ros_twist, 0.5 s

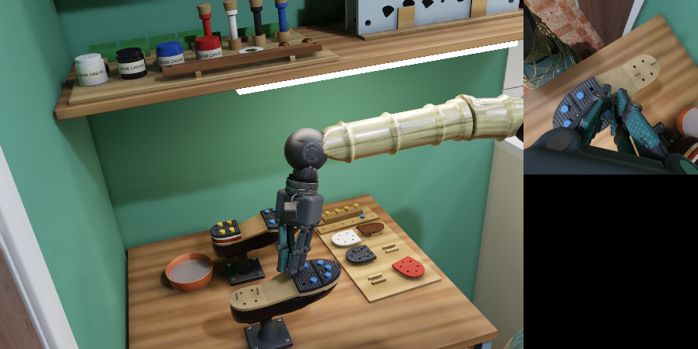R 550 244 174, -23 28 -93, 79 62 -1, 11. Base. Camera -201 464 792, 86 -20 -46, -28 -96 -10

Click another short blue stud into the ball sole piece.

twist: {linear: {x: -0.001, y: 0.000, z: 0.002}, angular: {x: 0.01, y: -0.01, z: 0.00}}
gripper: {position: 0.026}
cmd_vel: {linear: {x: 0.000, y: 0.000}, angular: {z: 0.000}}
